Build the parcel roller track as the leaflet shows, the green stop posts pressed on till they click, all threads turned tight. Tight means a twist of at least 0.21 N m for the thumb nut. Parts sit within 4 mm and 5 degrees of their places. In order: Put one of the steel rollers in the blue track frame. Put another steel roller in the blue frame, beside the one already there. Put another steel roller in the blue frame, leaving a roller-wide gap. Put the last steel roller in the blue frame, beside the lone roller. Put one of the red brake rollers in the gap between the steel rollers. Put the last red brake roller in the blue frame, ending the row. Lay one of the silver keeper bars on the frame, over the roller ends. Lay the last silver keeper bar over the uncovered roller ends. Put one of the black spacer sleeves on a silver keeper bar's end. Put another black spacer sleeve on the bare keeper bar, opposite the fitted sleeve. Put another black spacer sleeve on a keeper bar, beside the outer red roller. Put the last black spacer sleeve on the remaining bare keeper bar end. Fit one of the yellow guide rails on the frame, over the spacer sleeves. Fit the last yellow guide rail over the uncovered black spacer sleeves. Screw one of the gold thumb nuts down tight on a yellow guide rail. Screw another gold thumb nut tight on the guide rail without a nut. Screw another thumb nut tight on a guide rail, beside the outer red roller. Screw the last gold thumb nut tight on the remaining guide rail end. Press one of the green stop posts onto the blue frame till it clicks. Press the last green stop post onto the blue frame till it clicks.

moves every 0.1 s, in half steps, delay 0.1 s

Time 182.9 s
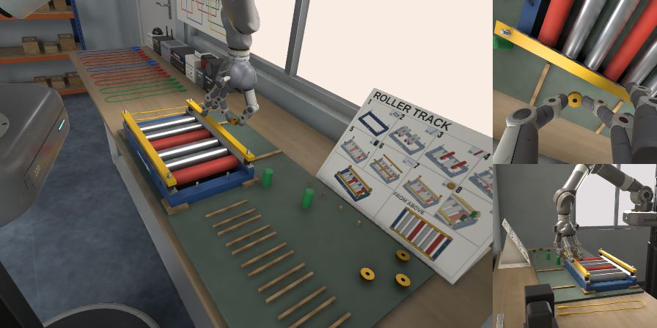C536 R501605455500600500411500546021t500476676i530596676m500521678r470602674e484483373

R428480569500428500500
R429480568500428500500e480520541
R428480569501428502500
R429482568503428500500
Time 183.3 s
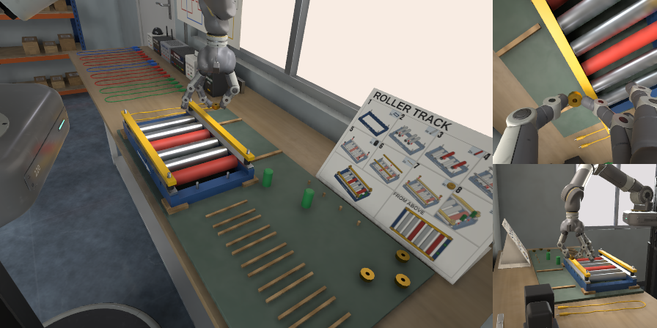C536 R485601470500600499400500491021t500476676i530596676m500521678r470602674e479486383

R426484568502428499500
R428486569500434500500
R437498559500456500500
R455510543502478499500
